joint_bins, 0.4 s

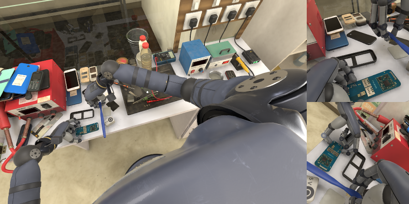R joints 32 19 -47 90 53 -66 -27, 500 -7 52, 0 1 -100, 35 94 1, 8, tips 15 35 124, 24 57 125, 6 58 125, -10 43 56, -22 41 51. L joints 1 25 -18 100 50 -54 3, 453 128 -3, -14 -45 -88, -95 31 0, 22, tips 17 -21 107, 17 -71 108, 6 -46 62, -10 -43 56, -22 -42 51. Torso joints 730. Base. Head -35 62. Camera 102 -37 661, 38 -27 -89, -58 -82 0

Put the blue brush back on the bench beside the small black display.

134 150 144 100 170 133 69 0 128 128 128 128 128 128 128 128 128 128 128 128 128 128 128 128 128 128 128 128 128 128 20 128 128 128 128 128 128 128 128 128 128 128 128 128 128 128 128 128 128 128 128 128
